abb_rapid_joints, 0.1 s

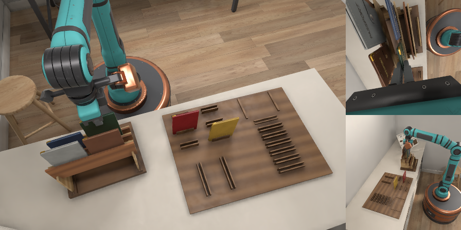R joints 19 -4 87 0 96 -101, 581 -182 298, 0 0 -100, -99 14 0, 6. Base. Camera 998 -154 930, -45 23 -86, 47 88 -1
MoveAbsJ [19.3,-3.5,87.0,0.3,96.4,-101.1], vmax, fine, tool0;
g_MoveTo 5.8;
Set_base [0.0,0.0,0.0];

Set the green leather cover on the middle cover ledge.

MoveAbsJ [19.5,-3.8,88.9,0.1,94.6,-101.2], vmax, fine, tool0;
g_MoveTo 0.0;
Set_base [-0.1,0.0,0.0];
